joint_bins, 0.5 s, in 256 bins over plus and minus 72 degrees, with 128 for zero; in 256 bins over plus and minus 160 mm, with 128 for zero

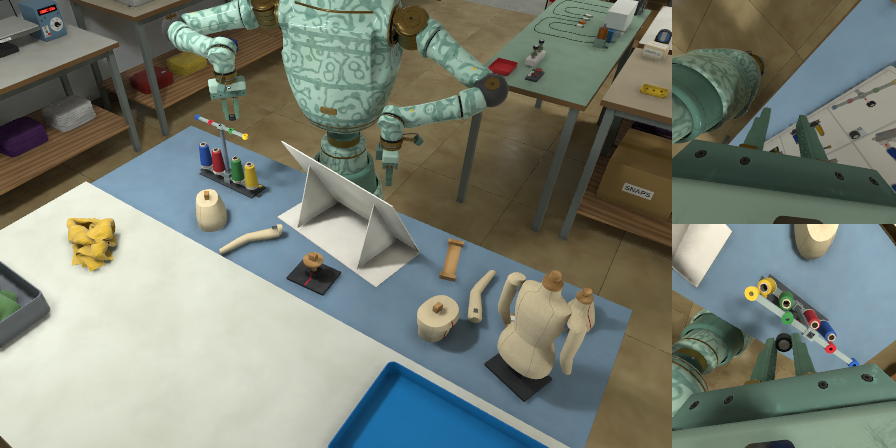R joints 69 68 -70 137 117 -115 -109, 332 -265 275, 0 0 -100, 57 -82 -1, 22. L joints 58 65 -90 132 80 -90 -156, 295 261 132, 0 0 -100, 96 27 0, 37. Torso joints 337. Base. Camera 1631 592 1135, -70 -27 -66, -36 93 0

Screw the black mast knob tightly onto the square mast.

121 138 133 121 124 136 97 1 128 128 128 128 128 128 128 85 128 128 128 128
